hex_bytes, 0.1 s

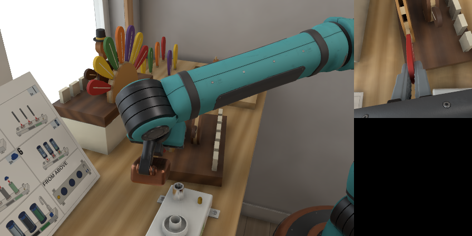R -20 435 608, 11 76 64, 98 0 -17, 7. Base. Camera 554, 1 51 86, 100 -3 0

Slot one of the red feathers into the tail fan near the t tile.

8107FE81B800800800FF6800800800
